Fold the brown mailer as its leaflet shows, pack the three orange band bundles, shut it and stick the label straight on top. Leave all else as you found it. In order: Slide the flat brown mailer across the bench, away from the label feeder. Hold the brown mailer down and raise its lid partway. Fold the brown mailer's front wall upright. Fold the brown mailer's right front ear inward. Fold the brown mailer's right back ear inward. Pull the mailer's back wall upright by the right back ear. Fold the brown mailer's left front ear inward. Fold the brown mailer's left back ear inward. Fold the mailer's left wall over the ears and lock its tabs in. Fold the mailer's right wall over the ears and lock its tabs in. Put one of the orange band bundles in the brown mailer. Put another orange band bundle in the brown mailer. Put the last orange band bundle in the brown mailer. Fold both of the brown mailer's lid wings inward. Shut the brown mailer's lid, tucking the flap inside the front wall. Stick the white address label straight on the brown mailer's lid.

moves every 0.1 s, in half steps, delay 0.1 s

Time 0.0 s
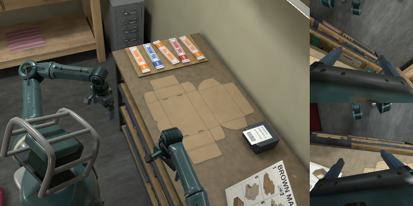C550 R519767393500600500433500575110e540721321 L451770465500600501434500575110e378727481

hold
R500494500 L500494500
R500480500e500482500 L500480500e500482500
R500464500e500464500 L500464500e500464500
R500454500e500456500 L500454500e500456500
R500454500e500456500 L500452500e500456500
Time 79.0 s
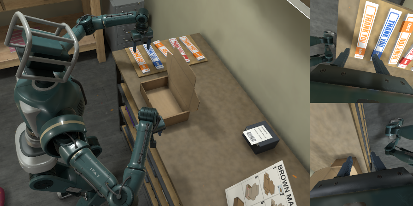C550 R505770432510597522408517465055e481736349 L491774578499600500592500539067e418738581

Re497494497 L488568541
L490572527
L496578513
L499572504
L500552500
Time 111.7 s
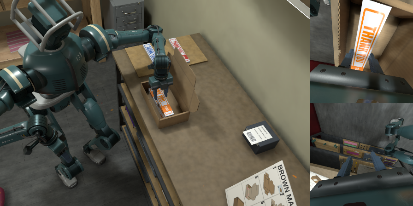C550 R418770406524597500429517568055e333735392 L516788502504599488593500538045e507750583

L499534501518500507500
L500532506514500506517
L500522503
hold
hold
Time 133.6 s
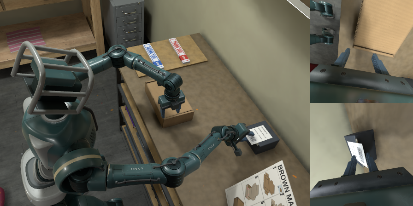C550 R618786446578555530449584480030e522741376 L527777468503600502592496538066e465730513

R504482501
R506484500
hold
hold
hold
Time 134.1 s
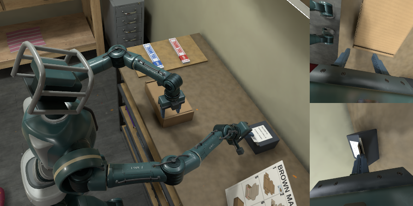C550 R619784447578555531449584480000e522741378 L527777468503600502592496538066e465730513

hold
R500490500 L499490541496500499460
R499482499 L499482581490502499460
R497478500 L498478599487502499460
R496472499 L498478596489502497460
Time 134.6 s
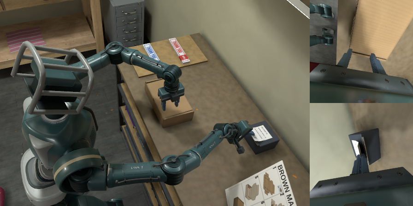C550 R619781447578555530449584480000e522740378 L527775480504600497593497538050e462730519

R493444496501500499500 L499478595489502497460
R487414496503502497500e500452475 L498480596489500497464e465496538
R473402499e497444469 L498478596489500497500e465492533
R456412502500500497500e494450460 L499476595489502497500
R432446506501500496500e495464453 L501478593489502497500
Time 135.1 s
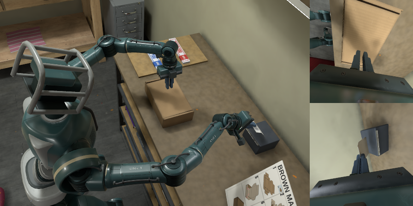C550 R614762446579553530451585481000e522730372 L526769506507599486593499537005e452730531

R411478510501500496500 L502480586490502496500
R400496516 L514490542490502496500
R397504516500500497500 L525502497491502497500
R398508515501500496500 L521506481494500500500
R397508516e497492489
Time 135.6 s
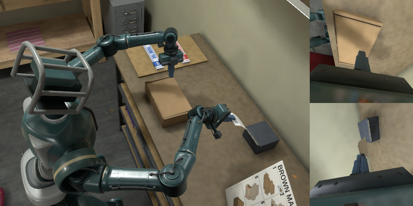C550 R589757449582549531455587482000e521725361 L530766518509597476594500535000e451730531

R395506518501502499500e497486500
R395506518
R397508516500500500500
R397508516
R395508518
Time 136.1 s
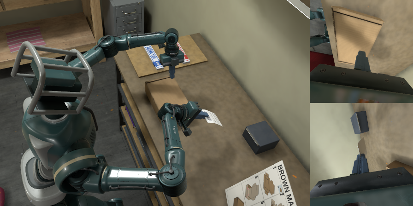C550 R561758453583547531456588484000e520722360 L530766517509597476593501535000e452730530

R394508519
R395508518e499488552
R400508522e498486562
R422512547500500494500e495498588
R450516574504500487500e491508603
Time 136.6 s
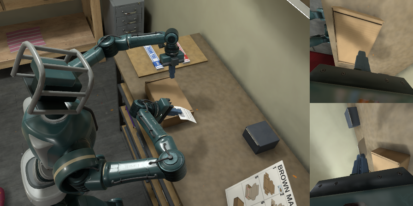C550 R533759458583546531457589484000e521720372 L530766517509597476593500535000e452730530

R465518592504500484500
R471518598506500483500
R471522598507500482500
R472528593507500482500
R474540589506500483500e455532591
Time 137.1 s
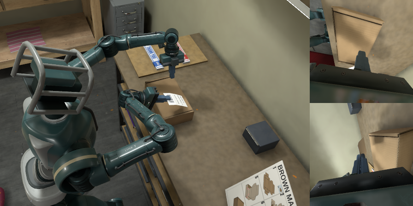C550 R523764483589530533472595489000e515725401 L530766517509597476593500536000e452730530

R475548577507498484500
R483534545504498490500
R496514516
hold
hold
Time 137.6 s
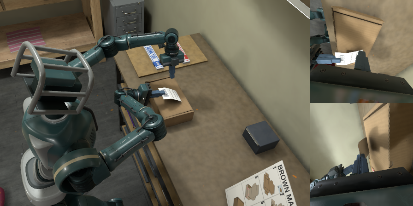C550 R519772497592521534481598493000e506732418 L530766517509597476593500535000e452730530

R500500500
hold
hold
hold
R504510501
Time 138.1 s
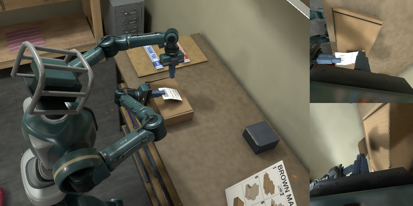C550 R519772497591521535480598492000e506732418 L530766517509597476593500536000e452730530

R510518501 L501502496
R511522503 L513516476
R509522503500498500500 L525532455
R501528501 L529542445
R494536497 L528546446501500499500
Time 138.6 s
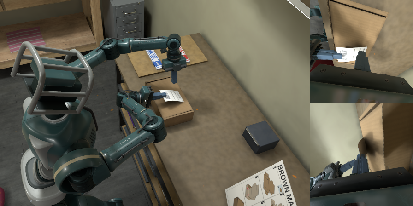C550 R521777497591521535481598492000e506735418 L534771511509597476594501535000e454732528

R491536497 L522554457
R493528496 L518560470e514524486
R496516499 L510554484e508520494
L501538496
L499518501
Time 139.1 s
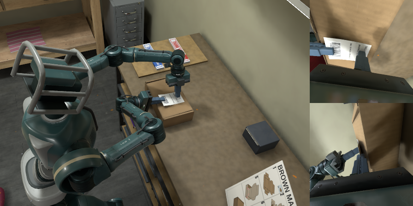C550 R519784497591521535481598492000e505740419 L538784502509597476593500535000e459738524

hold
hold
hold
R500498500500500500510
R496494499
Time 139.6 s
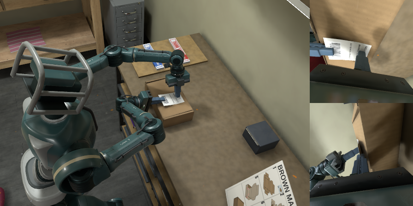C550 R520784497591521535481598492000e506740419 L538784502510597476593499535000e459739524

R477492492
R459492479499500501500e500488503 L494514500
R460480449496498510500 L480502494
R488468421493498516540 L459490488
R514466409489496526540 L457492483
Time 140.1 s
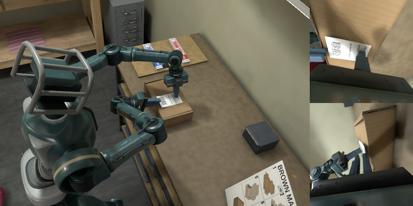C550 R514780489590525535477597490014e507737417 L535784501509597476593500535000e457739526

R525462409486494531536e552454394 L470502487
R531462412486494534500e543450382 L486516494
R529462414486494534500 L496520499
R529462414486494534500 L499516501
R532464414486494534500 L494514500
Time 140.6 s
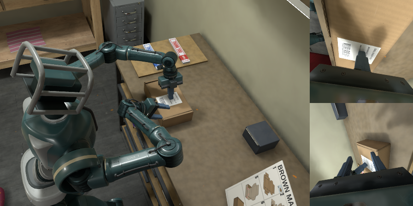C550 R520770464576555535451584476055e520726388 L530784499510596476593499536000e452740531

R532464414487494527500 L476500493
R529464419492496520500 L455488483
R515478450 L457490483e475490523
R506492483 L472504489e483496514
L484518496
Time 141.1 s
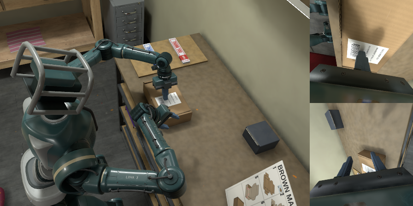C550 R527762446563570533437571468055e520722358 L522783496510597476593499536000e447739535

L494520500
R500500500499500501500
L500514500
R501502501500500500500
hold
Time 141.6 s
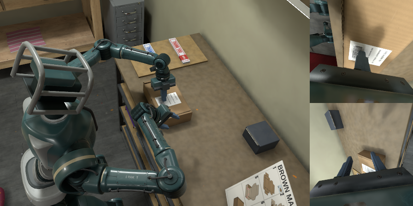C550 R527762446563571532437571468055e520721358 L521784495510597476593499536000e445740537

hold
L492472511500500503540
L483434528500500503540
L471426552499500499540
L457446572500500500540
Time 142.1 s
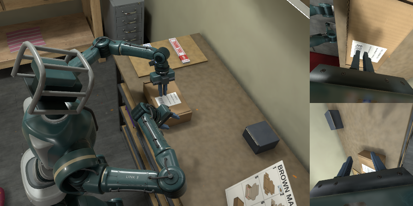C550 R527763446563571532437571468055e520722358 L518776500509597476593500536016e444737538

L450462582500500500535e441484534
L447468585e441484531
L445470587e442488527
L445470587499502501500e444492523
L447470585
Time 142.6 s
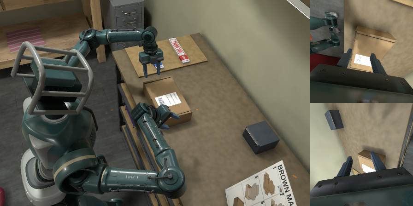C550 R527763446563571532437571468055e520722358 L504766523510597476593500536055e428733546

L452472579
L471482550
L490494516
hold
hold
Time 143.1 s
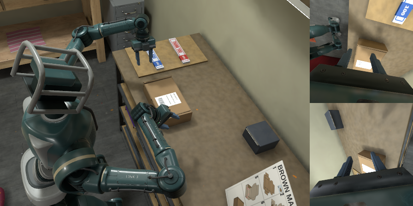C550 R527763446563571532437571468055e520721358 L496761536509596475594500535055e419732549

hold
hold
L500500500
hold
hold
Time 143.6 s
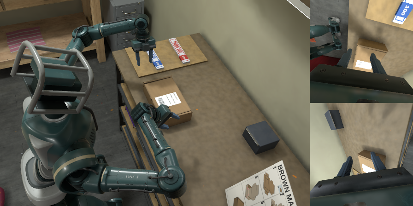C550 R527763446563571532437571468055e520721358 L496761536509597476594500535055e419732549

hold
hold
hold
hold
hold
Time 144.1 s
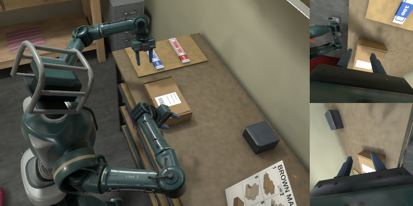C550 R527763446563571532437571468055e520721358 L496761536509597476594500535055e419732549

done
